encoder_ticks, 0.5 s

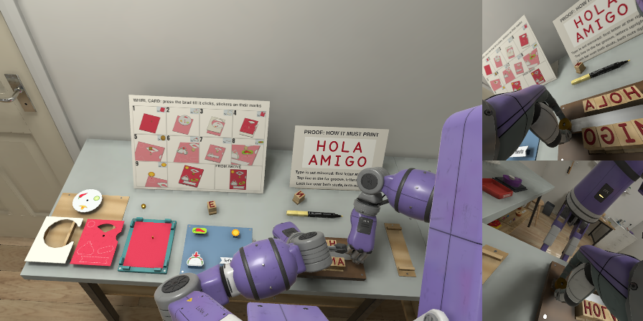R joints 99 22 -100 72 115 -90 -121, 433 -80 41, 1 0 -100, -98 21 -1, 9, tips 14 31 124, 15 66 125, 7 44 68, -10 41 60. L joints 58 36 -63 123 10 -102 84, 433 113 40, 0 0 -100, -94 -35 0, 10, tips 14 -28 124, 15 -62 124, 7 -44 66, -10 -40 59. Torso joints 457. Base. Camera -17 260 894, 67 -1 -74, 4 -100 5
3179,2301,911,2865,3356,1024,671,9,14,31,124,15,66,125,7,44,68,-10,41,60,2705,2456,1326,3450,2164,893,3008,10,14,-28,124,15,-62,124,7,-44,66,-10,-40,59,457,0,0,2048

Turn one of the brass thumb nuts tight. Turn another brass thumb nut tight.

3158,2534,917,3124,3323,1468,1288,0,17,38,122,16,57,123,7,45,63,-10,42,56,2843,2676,1224,3405,2573,1471,2322,0,17,-47,118,18,-49,119,7,-45,63,-10,-42,57,457,0,0,2048
